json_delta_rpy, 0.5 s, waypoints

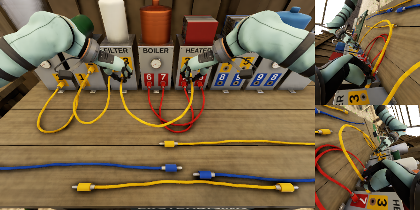R 635 -112 128, 36 7 -93, 1 100 8, 6, tips 13 28 104, 22 44 105, 3 50 105. L 634 120 129, 39 -7 -92, 2 100 -7, 6, tips 13 -29 104, 18 -46 106, 4 -50 106. Base. Head 0 27. Camera 251 0 392, 70 0 -71, 0 -100 0

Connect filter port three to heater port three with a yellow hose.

{"right": {"position": {"x": 25.4, "y": 0.2, "z": -11.4}, "rotation": {"roll": -0.3, "pitch": 0.2, "yaw": 0.3}, "grip": 0.00, "thumb": {"thumb_x": 1.3, "thumb_y": 18.5, "thumb_z": -6.7}, "index": {"index_x": -4.8, "index_y": -11.8, "index_z": -5.5}, "middle": {"middle_x": 0.4, "middle_y": -6.0, "middle_z": -2.4}}, "left": {"position": {"x": 25.3, "y": 0.2, "z": -10.9}, "rotation": {"roll": 0.0, "pitch": -0.4, "yaw": -0.5}, "grip": 0.00, "thumb": {"thumb_x": 2.0, "thumb_y": -19.0, "thumb_z": -7.1}, "index": {"index_x": -0.9, "index_y": 13.1, "index_z": -5.5}, "middle": {"middle_x": -0.3, "middle_y": 6.9, "middle_z": -3.0}}, "base": {"forward": -0.1, "left": 0.0, "turn_left": 0.0}, "head": {"pan": 0.1, "tilt": 0.1}}
